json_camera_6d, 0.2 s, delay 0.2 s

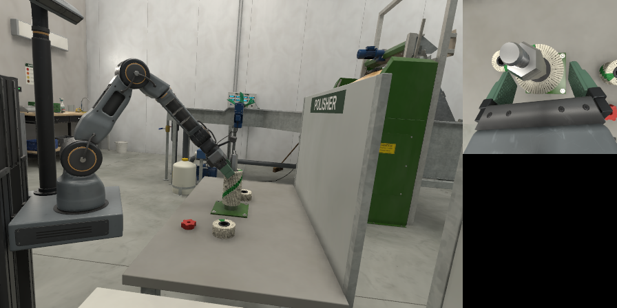R -9 70 1089, 64 76 15, 2 18 -98, 94. Base. Camera 1184, 7 -98 -17
{"arm": {"position": [-0.009, 0.070, 1.089], "rotation": [0.772, -0.629, -0.094, 0.025, 0.177, -0.984], "gripper": 0.094}, "base": [0.000, 0.000, 0.000]}

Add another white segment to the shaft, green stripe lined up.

{"arm": {"position": [-0.063, 0.060, 1.055], "rotation": [0.774, -0.626, -0.093, 0.021, 0.172, -0.985], "gripper": 0.094}, "base": [0.000, 0.000, 0.000]}
